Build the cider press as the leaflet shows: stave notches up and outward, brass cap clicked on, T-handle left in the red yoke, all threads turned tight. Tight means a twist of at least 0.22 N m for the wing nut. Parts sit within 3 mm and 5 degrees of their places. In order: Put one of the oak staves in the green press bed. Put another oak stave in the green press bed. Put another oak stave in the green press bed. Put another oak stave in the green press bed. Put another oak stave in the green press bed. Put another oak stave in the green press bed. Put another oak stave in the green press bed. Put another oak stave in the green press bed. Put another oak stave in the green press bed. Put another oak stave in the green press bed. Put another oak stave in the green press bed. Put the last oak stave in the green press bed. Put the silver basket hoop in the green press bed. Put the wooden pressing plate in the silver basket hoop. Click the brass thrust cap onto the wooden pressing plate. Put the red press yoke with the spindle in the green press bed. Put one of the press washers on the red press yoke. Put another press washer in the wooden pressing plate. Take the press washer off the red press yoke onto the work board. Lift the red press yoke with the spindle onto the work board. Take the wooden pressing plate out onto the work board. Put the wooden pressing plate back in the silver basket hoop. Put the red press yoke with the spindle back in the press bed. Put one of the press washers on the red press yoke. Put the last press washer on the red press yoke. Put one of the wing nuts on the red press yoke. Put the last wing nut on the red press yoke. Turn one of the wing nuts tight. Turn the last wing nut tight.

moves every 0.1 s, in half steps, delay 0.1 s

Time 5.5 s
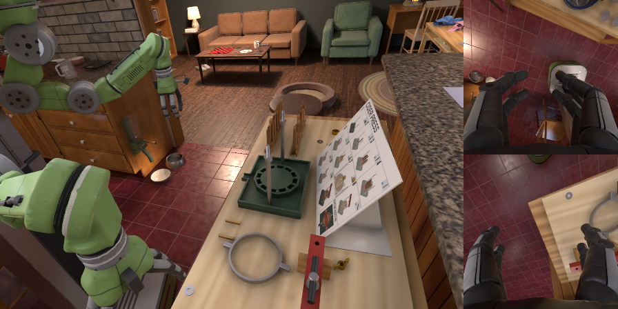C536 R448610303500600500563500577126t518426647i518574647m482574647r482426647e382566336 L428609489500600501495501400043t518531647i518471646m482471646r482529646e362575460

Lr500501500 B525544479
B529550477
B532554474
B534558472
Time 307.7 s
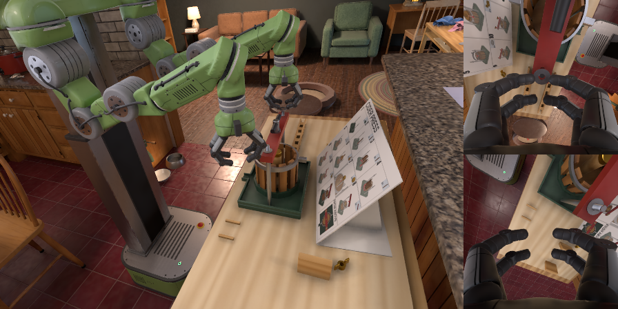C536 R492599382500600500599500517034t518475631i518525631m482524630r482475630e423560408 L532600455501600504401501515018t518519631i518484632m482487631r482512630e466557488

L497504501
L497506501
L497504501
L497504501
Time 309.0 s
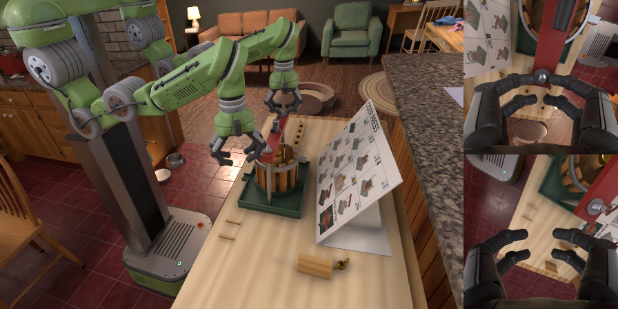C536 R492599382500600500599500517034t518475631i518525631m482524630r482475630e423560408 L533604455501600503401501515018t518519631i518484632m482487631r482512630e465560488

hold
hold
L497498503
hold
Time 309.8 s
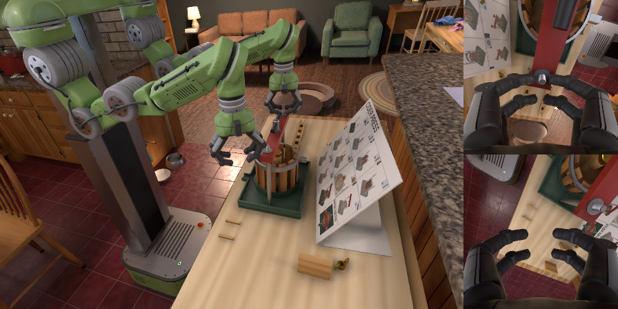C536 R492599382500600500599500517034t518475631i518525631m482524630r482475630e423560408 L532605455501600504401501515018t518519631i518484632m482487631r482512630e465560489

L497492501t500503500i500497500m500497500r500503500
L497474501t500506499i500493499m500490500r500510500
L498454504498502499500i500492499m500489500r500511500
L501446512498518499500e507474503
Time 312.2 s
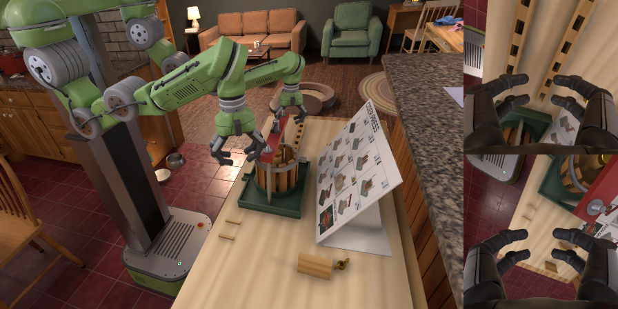C536 R492599383500600500599500517034t518475631i518525631m482524630r482475630e423560408 L546639495499600501600501498034t518525630i518475631m482475631r482525631e471589508

hold
hold
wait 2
Lt500502502i500498502m500498502r500502502
Lt500512510i500488510m500488510r500512510
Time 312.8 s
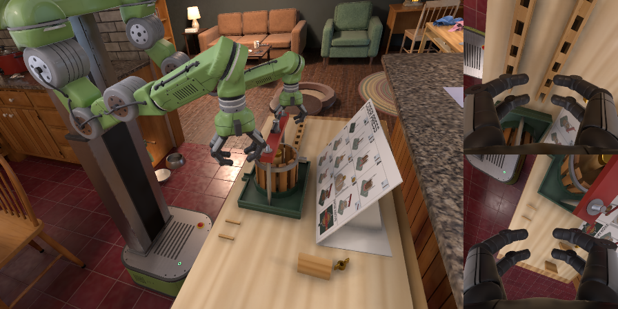C536 R492599383500600500599500517034t518475631i518525631m482524630r482475630e423560408 L546639495500600501600500498034t518525630i518475631m482475631r482525631e471589508

Lt500525515i500470516m500470516r500530516
Lt500539513i500464513m500463513r500537513
Lt500536506i500470506m500469506r500531506
Li500480500m500479500r500521500
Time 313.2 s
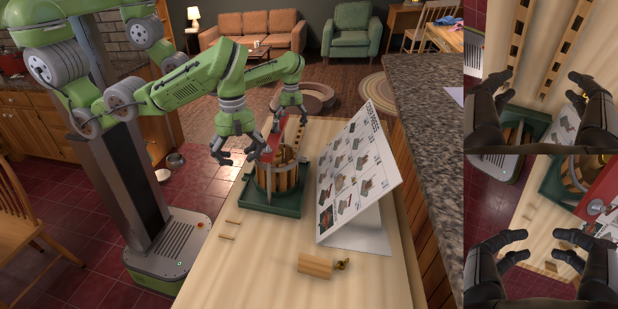C536 R492599383500600500599500517034t518475631i518525631m482524630r482475630e423560408 L546639495500600501600500498102t518559648i518441648m482441647r482559648e471589508

Lm500490499r500510499
Li500495499
hold
Lt500494500i500506500m500506500r500495500
Lt500488500i500512500m500511500r500489500
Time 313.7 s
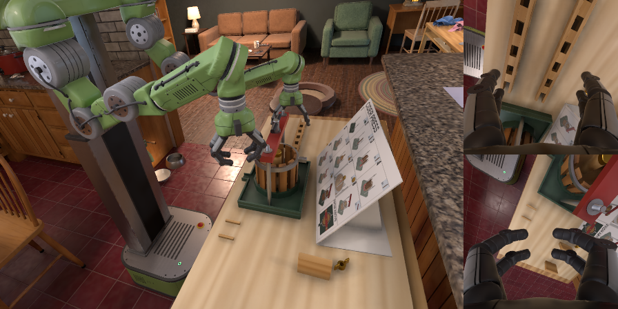C536 R492599383500600500599500517034t518475631i518525631m482524630r482475630e423560408 L546639495500600501600500498126t518574647i518426647m482426647r482573647e471589508

Lt500489500i500511500m500511500r500489500
Lt500492499i500510499m500511499r500490499
Lt500494499i500511499m500511499r500490499
Lt500495500i500511500m500511500r500489500
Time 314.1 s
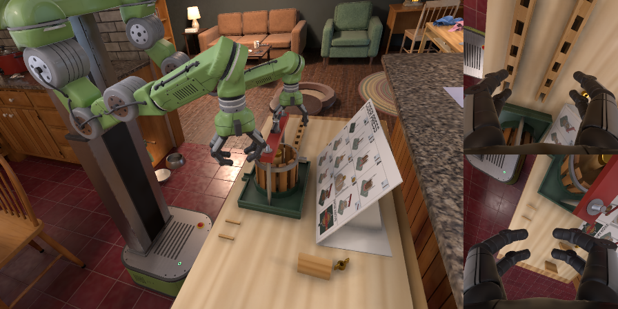C536 R492599383500600500599500517034t518475631i518525631m482524630r482475630e423560408 L546639495500600501600500498102t518560647i518441647m482442647r482559647e471589508

Lt500494500i500512500m500512500r500488500
Lt500493500i500513500m500513500r500488500
L498496499t500492500i500512500m500512500r500488500
Lt500492500i500512500m500512500r500488500
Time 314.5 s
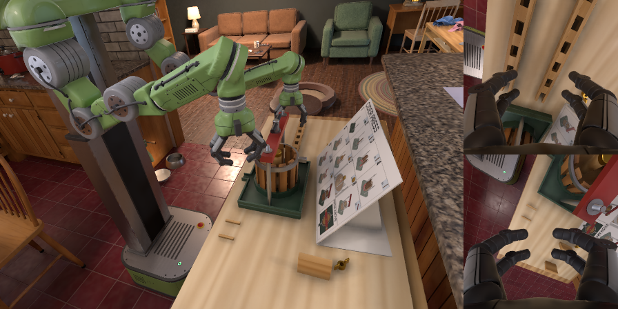C536 R492599383500600500599500517034t518475631i518525631m482524630r482475630e423560408 L546639495500600501600500498079t518552647i518457646m482457646r482545647e471589508

L496496498t500491500i500512500m500512500r500488500
Lt500491500i500512500m500512500r500488500
Lt500491500i500512500m500512500r500488500
L497498501t500488500i500512500m500512500r500488500
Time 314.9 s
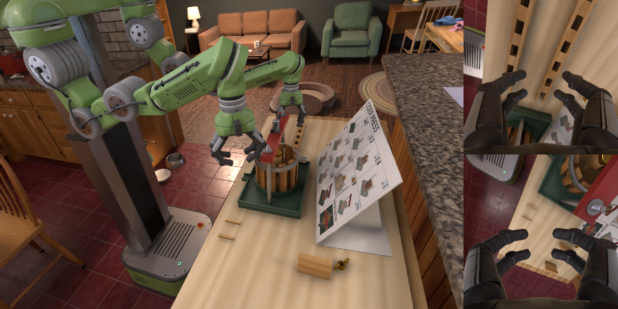C536 R492599383500600500599500517034t518475631i518525631m482524630r482475630e423560408 L546639495500600501600500498053t518540647i518471647m482471647r482530647e471589508

Lt500488500i500511500m500511500r500488500
Lt500488500i500505500m500505500r500495500 B504499500
Lt500488500i500504500m500504500r500495500 B512498500
Lt500498499i500504499m500504499r500496499 B523495499
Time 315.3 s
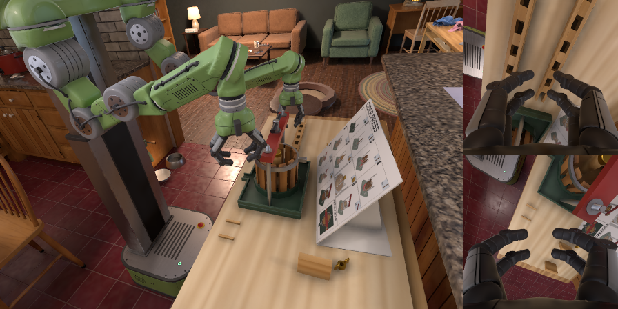C536 R492599382500600500599500517034t518475631i518525631m482524630r482475630e423560408 L547638494500600501600500498028t518525647i518481647m482481647r482519647e471589507

Lt500489496i500520493m500520493r500480493 B533493499
Lt500496500i500501500m500501500r500499500 B541492499
Lt500498501 B545491499
Lt500501502i500493503m500493503r500507503 B548490499
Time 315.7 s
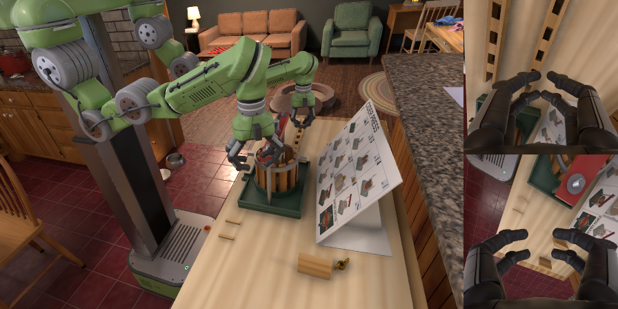C536 R505599374500600500599500517034t518475631i518525631m482524630r482475630e434560401 L559639486500600501600500498010t518517645i518490644m482490645r482510645e482589501

Lt500499500i500496501m500496501r500504501 B548490499
Lt500498500 B546491499
B540492499
Lm500499500 B532493499
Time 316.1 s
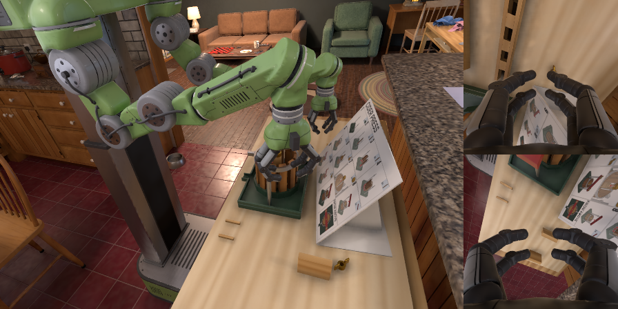C536 R521599363500600500599500516034t518475631i518525631m482524630r482475630e450560391 L576639475500600501600500498016t518517646i518484646m482484646r482516647e499589490

B524495499
B514497500
hold
hold
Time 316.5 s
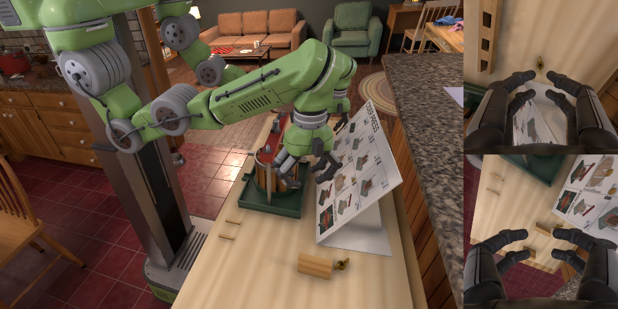C536 R529600358500600500599500516034t518475631i518525631m482524630r482475630e459560385 L584639470500600501600500498016t518516646i518484646m482484646r482516647e508589484

hold
hold
hold
hold
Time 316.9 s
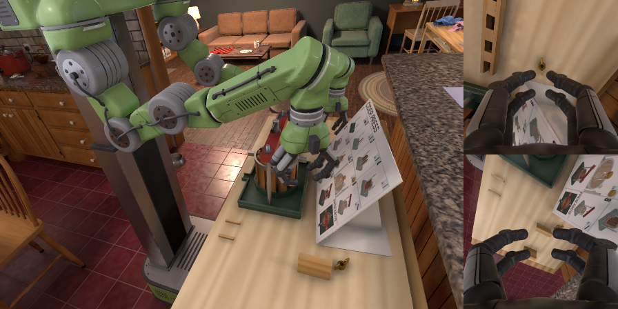C536 R528599359500600500599500516034t518475631i518525631m482524630r482475630e459560385 L583638471500600501600500498016t518516646i518484646m482484646r482516647e508589484

hold
hold
hold
hold
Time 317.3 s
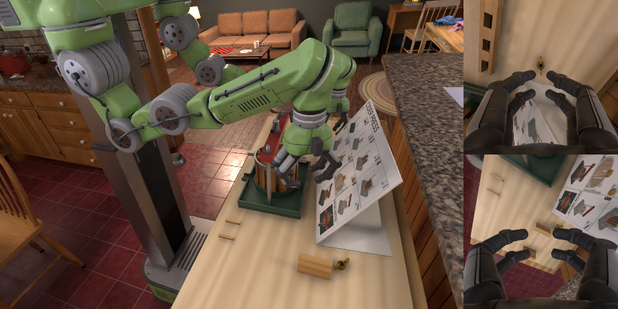C536 R528599359500600500599500516034t518475631i518525631m482524630r482475630e459560385 L583639471500600501600500498016t518516646i518484646m482484646r482516647e508589484

L499518508
L502540516
L502552516
L500548509
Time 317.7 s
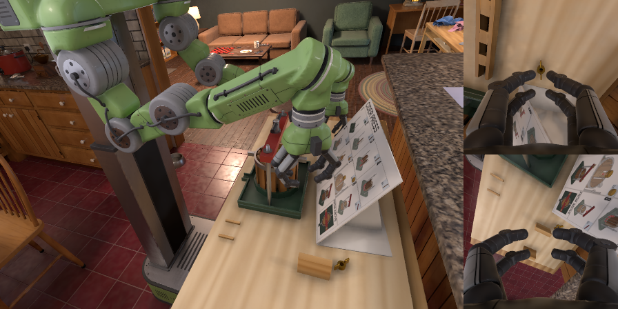C536 R528599359500600500599500516034t518475631i518525631m482524630r482475630e459560385 L584644473500600501600500498016t518516646i518484646m482484646r482516647e508590485

L497530503
L496510500
hold
hold
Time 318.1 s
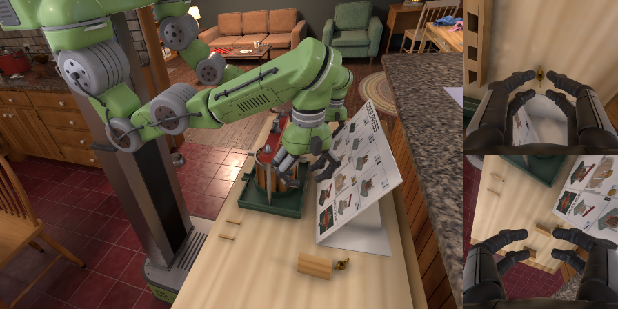C536 R528599359500600500599500516034t518475631i518525631m482524630r482475630e459560385 L584649473500600501600500498016t518516646i518484646m482484646r482516647e507592486

L495514498498494499500
L493530495498492499500
L495542498498494499500
L496540498
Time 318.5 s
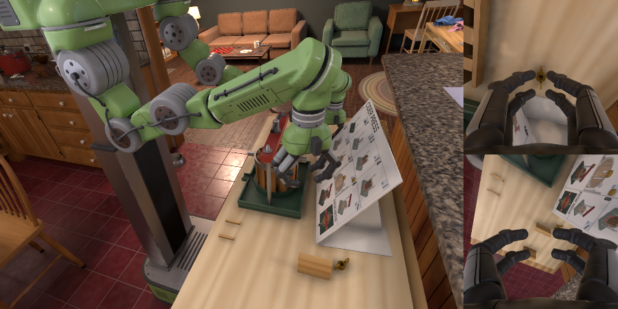C536 R528599359500600500599500516034t518475631i518525631m482524630r482475630e459560385 L583653473500600500600500501016t518516646i518484646m482484646r482516647e507593486

L497532501
L498520499
L498508499
hold
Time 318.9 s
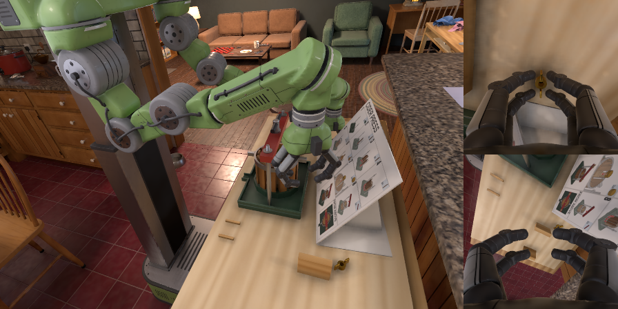C536 R528599359500600500599500516034t518475631i518525631m482524630r482475630e459560385 L583660473500600499600500502016t518516646i518484646m482484646r482516647e507594486

hold
hold
Lt500496500i500504500m500505500r500495500
hold
Lt500495500i500505500m500505500r500495500
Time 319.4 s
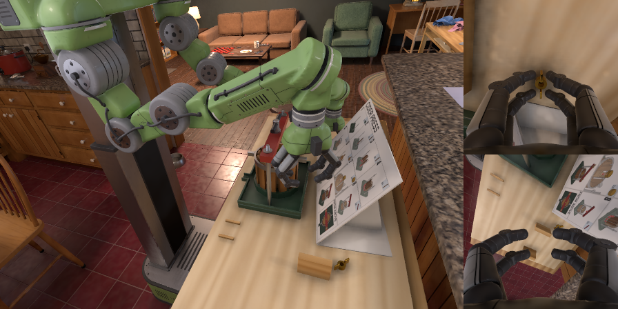C536 R528599359500600500599500516034t518475631i518525631m482524630r482475630e459560385 L583660473500600499600500502012t518514646i518486646m482486647r482514647e506594486

Lt500496500i500505500m500505500r500495500
Lt500496500i500505500m500505500r500495500
Lt500496500i500505500m500505500r500495500
Lt500495500i500505500m500505500r500499500
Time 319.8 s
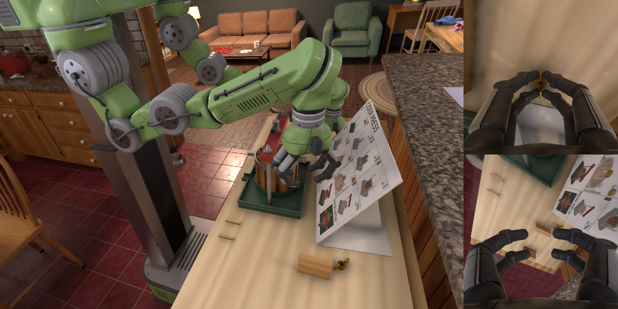C536 R528599359500600500599500516034t518475631i518525631m482524630r482475630e459560385 L583660473500600499600500502002t518509647i518491647m482491647r482509647e506594486

Lt500496498i500507497m500507497r500492497
Lt500488493i500519489m500519489r500480489
Lt500480488i500529481m500529481r500469481
Lt500479488i500529481m500530481r500469480
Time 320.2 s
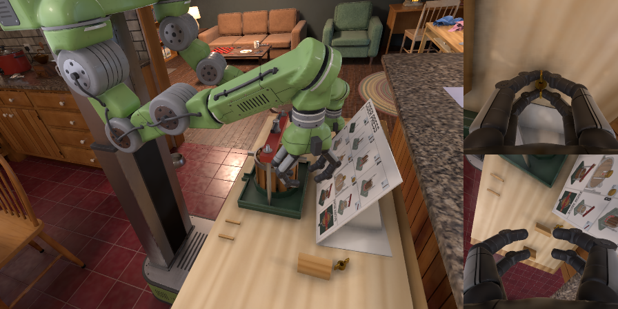C536 R528599359500600500599500516034t518475631i518525631m482524630r482475630e459560385 L583660473500600499600500502000t518508646i518493646m482493646r482508646e506594486

Li500528482m500529482
hold
Lr500470481
hold
Rt500498502i500502502m500503502r500498502
Rt500488510i500512510m500513510r500488510
Rt500476516i500530517m500530517r500470517
Rt500462513i500536513m500537514r500463514
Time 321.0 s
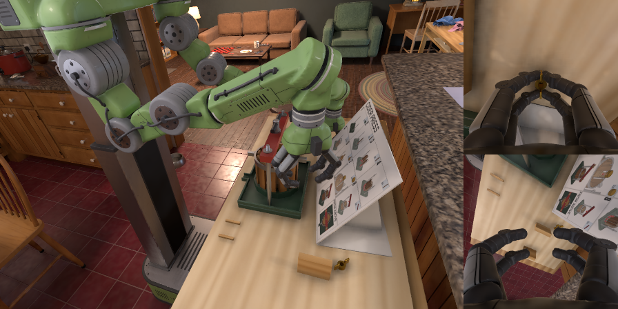C536 R528599359500600500599500516042t518471635i518529635m482529634r482471634e459560385 L583660473500600499600500502000t518507646i518494646m482494646r482507646e506594486

Rt500465505i500530505m500531506r500469506
Ri500520499m500520499r500480499
Rt500491499i500511499
hold
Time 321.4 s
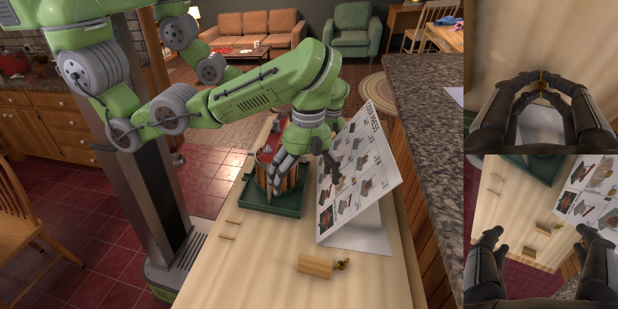C536 R528599359500600500599500516124t518429647i518569647m482569648r482431648e459560385 L583660473500600499600500502000t518507646i518494646m482494646r482507646e506594486

Rm500502500
Rr500499500
L497486501
L497466501
L490438502500504500500
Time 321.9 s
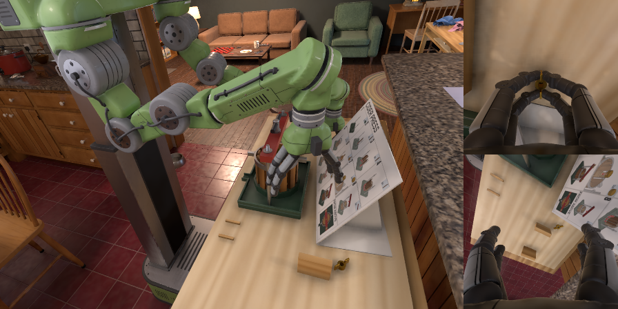C536 R528599359500600500599500516126t518426647i518574647m482574647r482426646e459560385 L583659473500600499600500502000t518507646i518494646m482494646r482507646e506594486

L476412505500510500500
L459398508500520500500
L442392512501528503500
L434396515501532503500
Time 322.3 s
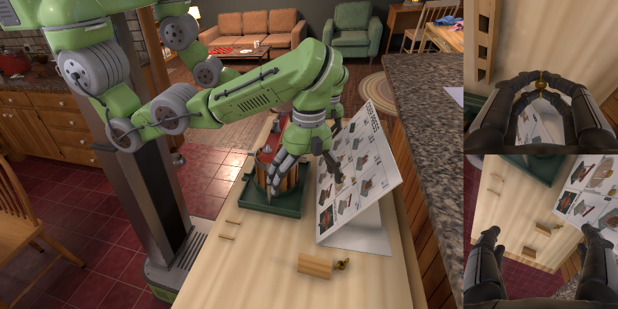C536 R528599359500600500599500516126t518426647i518574647m482574647r482426646e459560385 L579643474502600499600498495000t518507646i518494646m482494646r482507646e503595486

L434402517501534503500
L441418515501532503500
L454440510503524503500
L471464507500514504500
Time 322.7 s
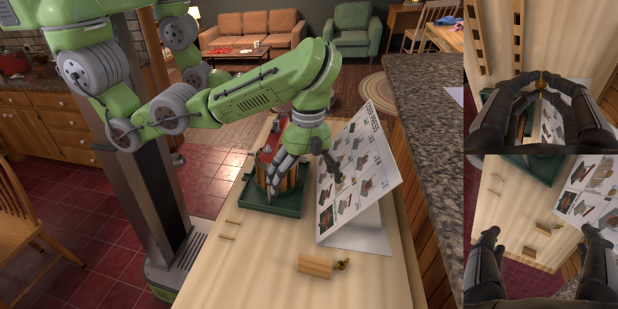C536 R528599359500600500599500516126t518426647i518574647m482574647r482426646e459560385 L567624477502600500596498472000t518507646i518494646m482494646r482507646e495590488

L486484502500506504500
hold
hold
hold
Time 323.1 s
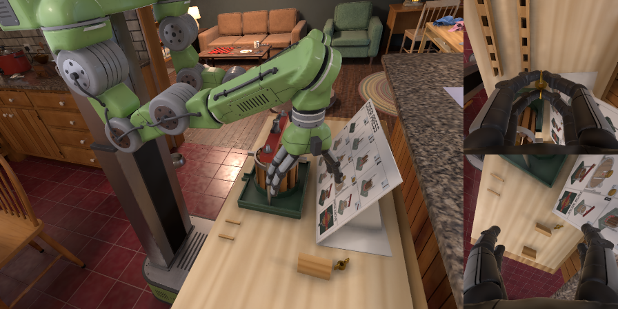C536 R528599359500600500599500516126t518426647i518574647m482574647r482426646e459560385 L563619478500600500594500466000t518507646i518494646m482494646r482507646e492585488

Rt500505500i500494500m500494500r500506500
R496496500t500511500i500489500m500489500r500512500
Rt500511500i500489500m500489500r500512500
Rt500509499i500490499m500490499r500511499 L497498501
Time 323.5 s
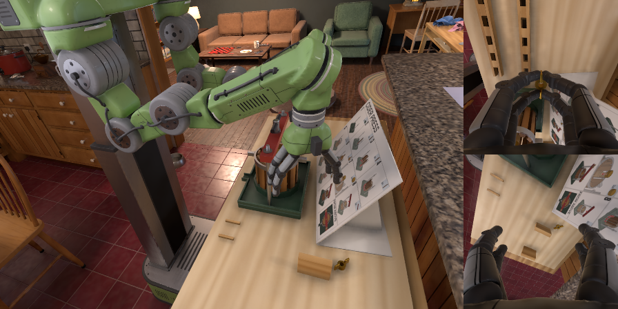C536 R528599359500600500599500516119t518432647i518567647m482567647r482433647e459560385 L563619478500600500594500466000t518507646i518494646m482494646r482507646e492585488

Rt500506500i500490500m500490500r500511500
Rt500505500i500489500m500489500r500512500
Rt500506500i500489500m500488500r500512500
Rt500507500i500489500m500489500r500512500
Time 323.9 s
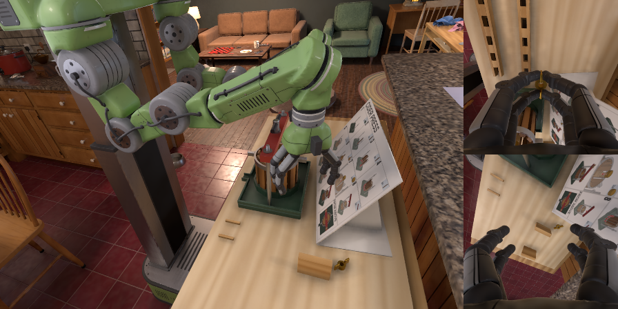C536 R528599359500600500599500516096t518442647i518554647m482554647r482447647e459560385 L563620478500600500594500466000t518507646i518494646m482494646r482507646e492585489

R497498501t500508500i500489500m500489500r500512500
Rt500508500i500488500m500488500r500512500
Rt500509500i500488500m500488500r500512500
Rt500509500i500488500m500488500r500512500
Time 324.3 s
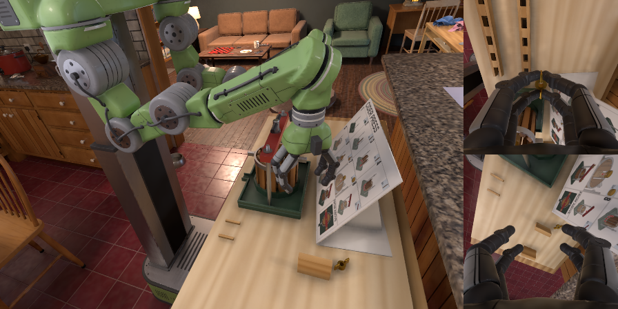C536 R528599359500600500599500516072t518452647i518540647m482540647r482462647e459560385 L563619478500600500594500466000t518507646i518494646m482494646r482507646e492585489

Rt500509500i500488500m500488500r500512500
Rt500511500i500487500m500487500r500512500
R497502501t500512500i500487500m500487500r500511500 L497500501
R497510501t500513500i500494500m500494500r500505500e503512499 L497508501e503508499
